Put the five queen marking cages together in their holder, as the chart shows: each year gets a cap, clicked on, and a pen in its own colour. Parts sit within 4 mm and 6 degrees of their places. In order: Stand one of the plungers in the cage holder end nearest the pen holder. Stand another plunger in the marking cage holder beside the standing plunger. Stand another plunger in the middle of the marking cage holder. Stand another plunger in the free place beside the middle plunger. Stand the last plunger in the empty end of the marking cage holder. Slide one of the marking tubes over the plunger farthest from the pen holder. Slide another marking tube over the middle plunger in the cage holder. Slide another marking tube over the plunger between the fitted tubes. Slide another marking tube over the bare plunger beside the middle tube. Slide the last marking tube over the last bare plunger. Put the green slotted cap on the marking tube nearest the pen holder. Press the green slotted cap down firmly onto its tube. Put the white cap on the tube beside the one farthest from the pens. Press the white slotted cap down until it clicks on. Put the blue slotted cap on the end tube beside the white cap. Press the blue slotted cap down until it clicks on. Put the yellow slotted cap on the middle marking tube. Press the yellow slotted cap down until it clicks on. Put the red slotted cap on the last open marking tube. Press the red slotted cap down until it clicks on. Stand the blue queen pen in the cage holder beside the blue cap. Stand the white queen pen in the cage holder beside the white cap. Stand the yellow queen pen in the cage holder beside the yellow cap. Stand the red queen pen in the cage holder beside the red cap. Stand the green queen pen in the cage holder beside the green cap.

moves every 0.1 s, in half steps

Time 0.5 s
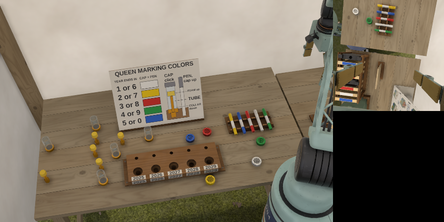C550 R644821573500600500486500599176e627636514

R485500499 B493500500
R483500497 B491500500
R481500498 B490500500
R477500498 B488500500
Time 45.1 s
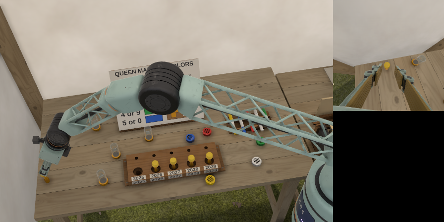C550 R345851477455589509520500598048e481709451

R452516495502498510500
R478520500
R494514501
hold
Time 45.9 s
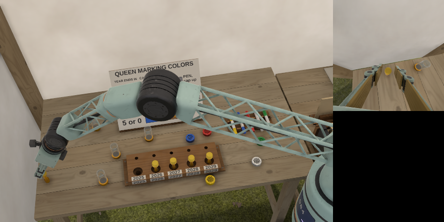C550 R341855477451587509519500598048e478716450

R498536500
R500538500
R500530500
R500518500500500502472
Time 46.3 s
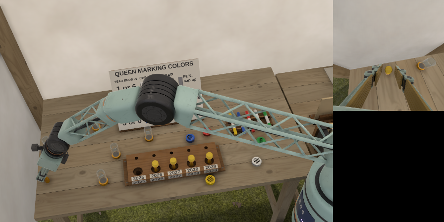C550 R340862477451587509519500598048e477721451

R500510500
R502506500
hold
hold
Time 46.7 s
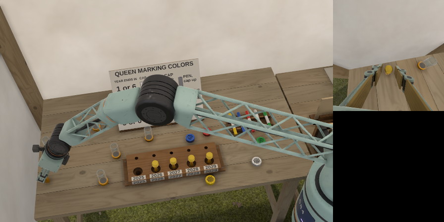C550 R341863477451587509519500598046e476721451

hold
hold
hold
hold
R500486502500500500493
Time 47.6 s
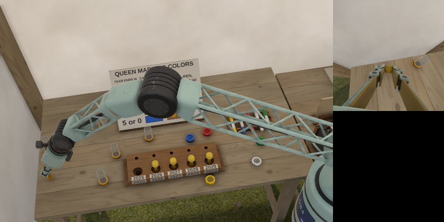C550 R347857478450586510519500598027e480711452

R603478526499506496500
R609486527499506494500
R611488527
R613490524499504494500
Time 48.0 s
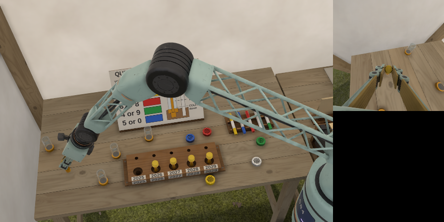C550 R369853484449585512523500597027e488693455

R612492521499506494500
R613490512499506494500
R614490510499504494500
R618492507499504494500
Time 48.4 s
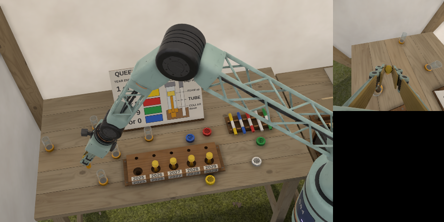C550 R393851486450585514526500596027e497679458

R616492499
R615492493499502494500
R614492490499504494500
R613494484
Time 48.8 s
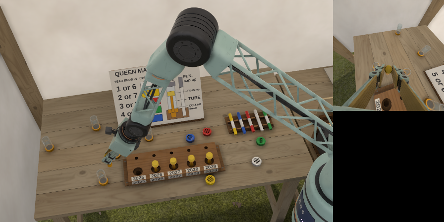C550 R417848485450586514528500596027e504668459

R613496482
R607504483
R595510483499502496500
R567526487
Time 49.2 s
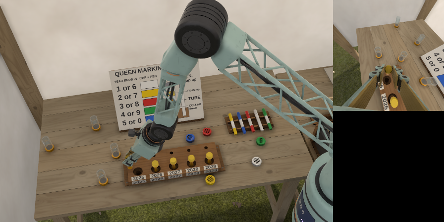C550 R439848481451586515529500596027e510662459

R539540492
R516542497
R504530499
R500514500
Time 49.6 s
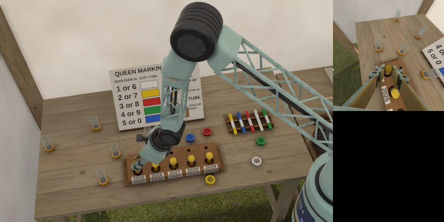C550 R444855480452586515530500595027e506666460

hold
hold
hold
R500502500
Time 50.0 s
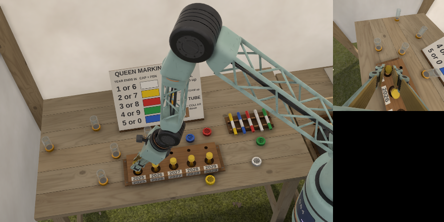C550 R444856480452587515530500595027e506667460

R500506498
R500508498
R500510500
R500510500
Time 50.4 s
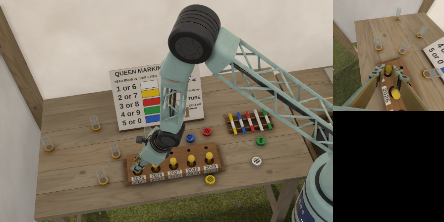C550 R444858480452587515530500595027e505668460

R500510500
R500510500
R500510500
R500510500
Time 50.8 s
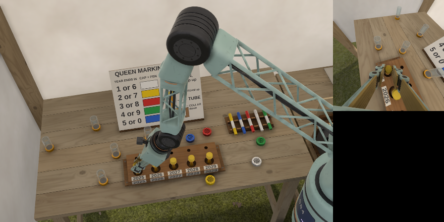C550 R444859480452587515530500595027e504670461

R500510500
R502508500
hold
R500500500
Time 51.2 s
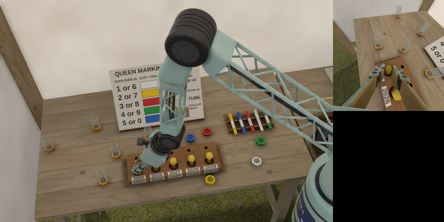C550 R444861480452587515530500595027e503672461

hold
hold
R500500500500500500510
R500500500500500500509
hold
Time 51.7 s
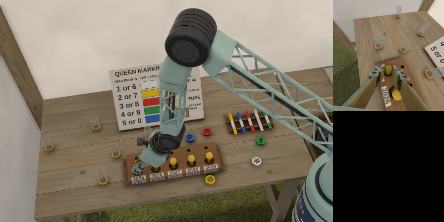C550 R444861480452587515530500595034e503671461

hold
R500492500500500500511
R500480500
R494462499499500496500
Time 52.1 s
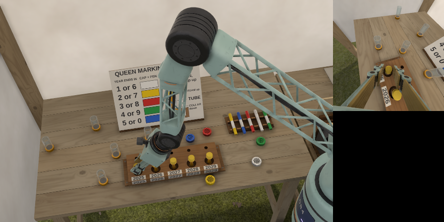C550 R444859480452587515530500595039e504670461

R481444496496500489500
R458440492494498479508
R435452490492496471500
R416470488489494467500
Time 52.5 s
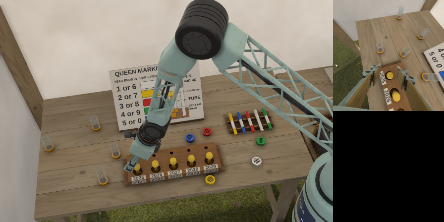C550 R436849478463592511528500596056e509661457

R407484486489494467500
R407494486492494469500
R407504484492496471500
R412510487492496471500
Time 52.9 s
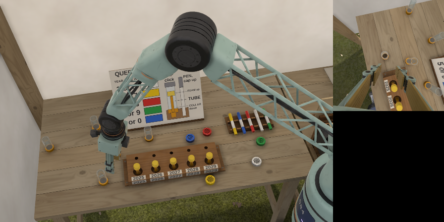C550 R417847476486599504525500597056e501671454

R422516487493496477500
R436528488497496484500
R460532492498498492500
R481530498
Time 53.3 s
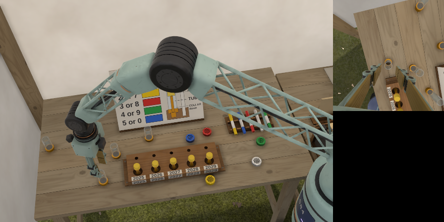C550 R404851474502600500523499597056e490689453

R498520500
hold
hold
hold
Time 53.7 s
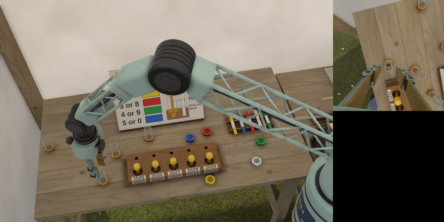C550 R403853474501600500523500597056e489691454

R500512500
R500528500
R500542500
R500544500
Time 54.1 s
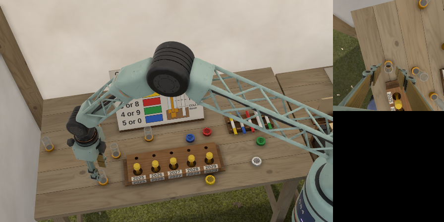C550 R403858474501600500523500597056e488694454

R500536500
R498522500500500502470
R500510500
R500506500
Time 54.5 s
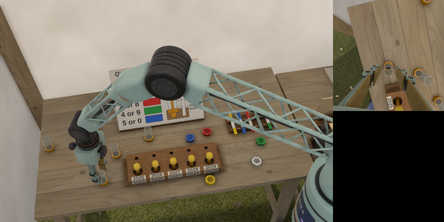C550 R403863474500600500523500597054e486697454

hold
hold
hold
hold
hold
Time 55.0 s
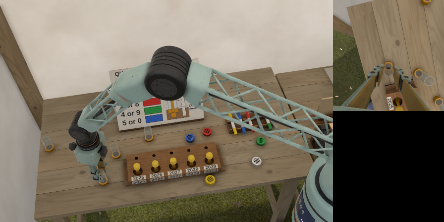C550 R403864474500600500523500597034e486697454

R500488500
R504472501
R521448504
R540434508500502498500
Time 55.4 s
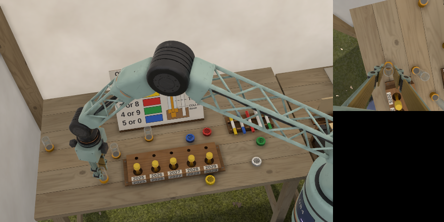C550 R406857474499600500523500597034e488692454

R564428512500506498500
R578434515
R591444515499506496500
R593450516499506496500
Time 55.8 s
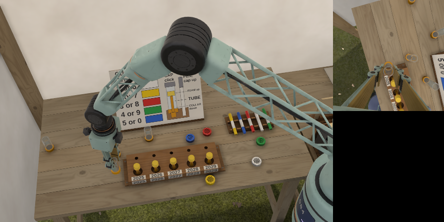C550 R422844477498600501527500596034e499674456

R593458516499506494500
R589464517499504494500
R574480514499504494500
R557496511
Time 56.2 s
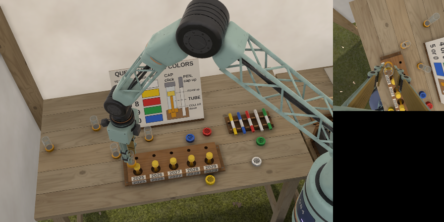C550 R440838480498600500530500595034e510661458

R532514506
R511518502
R500514500
hold
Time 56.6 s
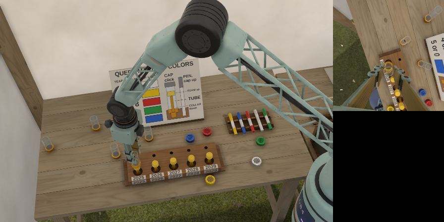C550 R442840481501600500530500595034e510661459

hold
hold
R500512500
R502522500
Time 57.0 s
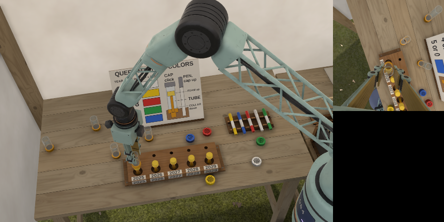C550 R442842480500600500530500595034e509662459

R500536500
R500540500
R500544500
R500542500
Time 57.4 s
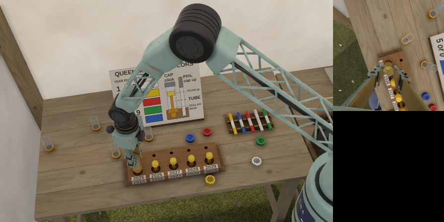C550 R442850480501600500530500595034e506667460

R500536500
R500530500
R502524500
R500520500
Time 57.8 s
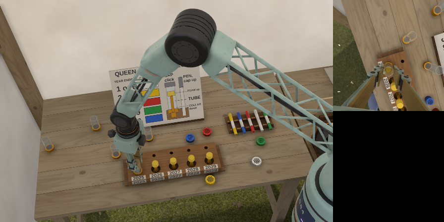C550 R442856480500600500530500595034e502672461

R500512500
R500506500
R500502500
hold
hold
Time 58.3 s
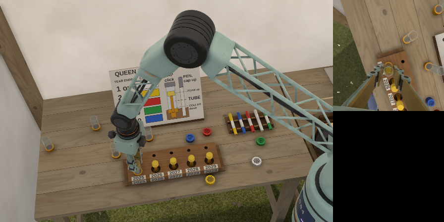C550 R442858481500600500530500595034e502673462

R500500500500500500510
R500500500500500500508
hold
hold
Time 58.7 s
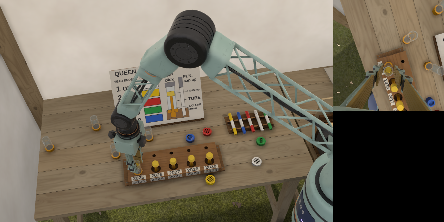C550 R442858481500600500530500595042e502673462

R500494500500500500514
R500480500
R485472505
R458476514500500502500
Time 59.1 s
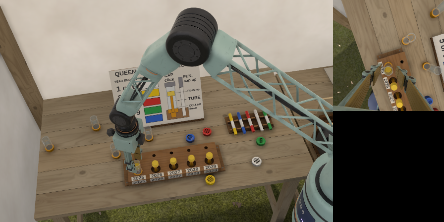C550 R440854481500600500530500595056e503671461

R428486527501500506500
R405492535502500510500
R392494540505500515500
R388498541505502517500
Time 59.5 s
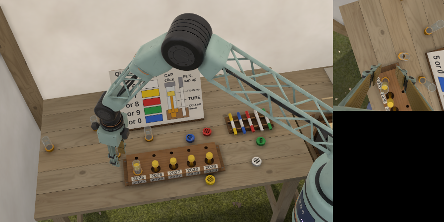C550 R421852488494600502530500595056e500677463

R386500541506502521500
R388498541507500523500
R388498541509500523500
R388498541509502523500
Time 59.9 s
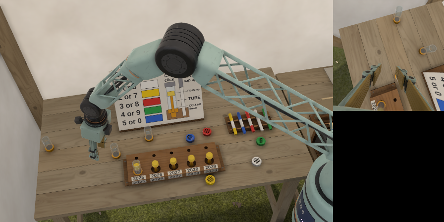C550 R401852496484599505530500595056e495686465

R386498541507502523500
R388498543507500523500
R388498543509500523500
R388498543509500523500
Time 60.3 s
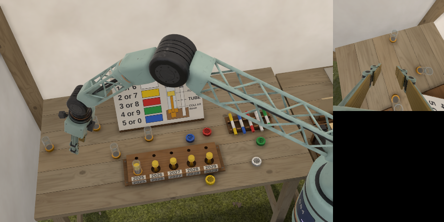C550 R375851505472595510531500595056e489698468

R386500541507502525500
R386500543507502525500
R388500543507500525500
R388500543509500523500
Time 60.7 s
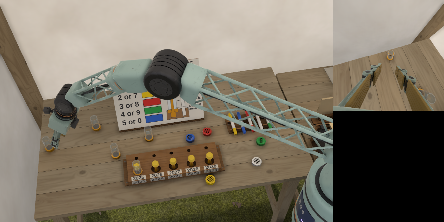C550 R352851514461591513531500595056e484714470

R398504539508502521500
R411506532505502517500
R434512525
R462518516
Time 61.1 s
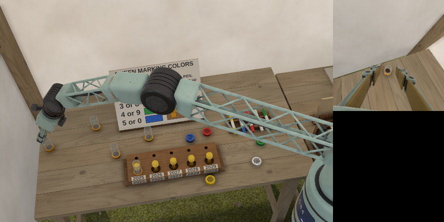C550 R336852520456588515532500595056e479735472

R483516507
R495508503
hold
hold
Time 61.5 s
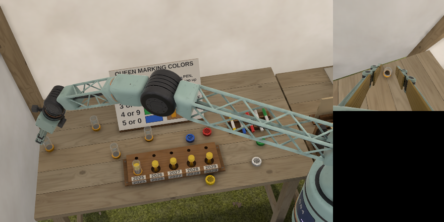C550 R335853520453587516532500595056e479737472

hold
R498516500
R494528501
R494544501
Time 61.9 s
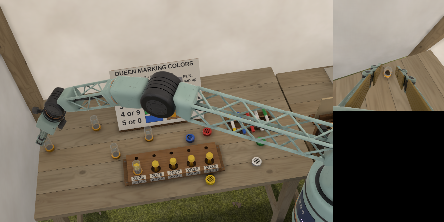C550 R334857521453587516532500595056e478740472

R496544501
R502536500
R500522500500500502470
R500510500
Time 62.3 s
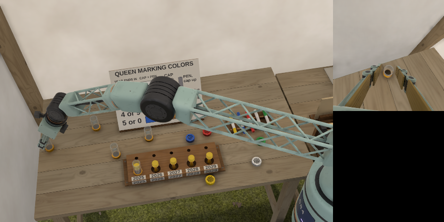C550 R334863521453587516532500595056e478745472

hold
R500504500
hold
hold
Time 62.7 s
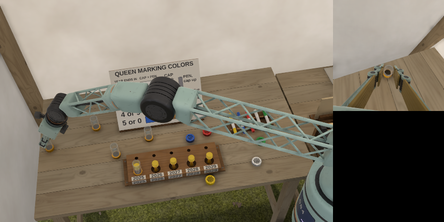C550 R334864521453587516532500595034e478746472

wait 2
R500486500
R504468499
R520438496
R537420493
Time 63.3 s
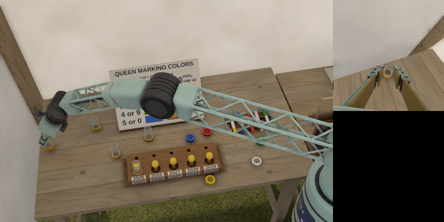C550 R335858520452586516532500595034e479738472

R560424486
R578444482
R594464479
R605474475
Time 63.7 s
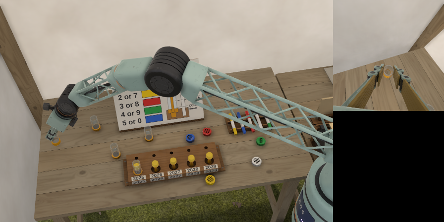C550 R350846517450585517532500595034e486709471

R611482474
R611488474498502492500
R611490474
R613490473
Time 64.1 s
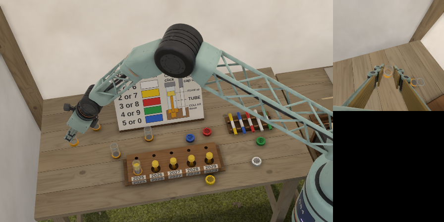C550 R374842511450585518533500594034e495687469

R611492474496502493500
R611492474
R611492474
R611492476
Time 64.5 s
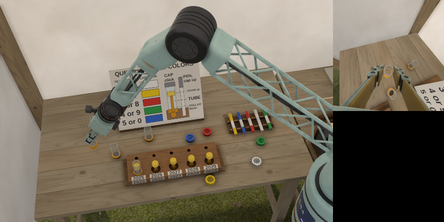C550 R397840506451585518534500594034e504672467

R611492476497502495500
R612494478
R614492477497502495500
R611492474499502494500
